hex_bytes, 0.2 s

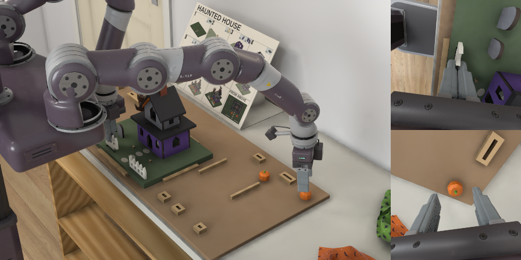R 272 1033 1359, 9 100 3, 26 -5 96, 55. L -269 1030 1582, 0 100 0, 80 0 60, 6. Base. Camera 1107, -1 54 84, 100 2 0

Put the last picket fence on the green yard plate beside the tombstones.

7FF7F97FF80080080069C7F17F6853800800800FFF800800800
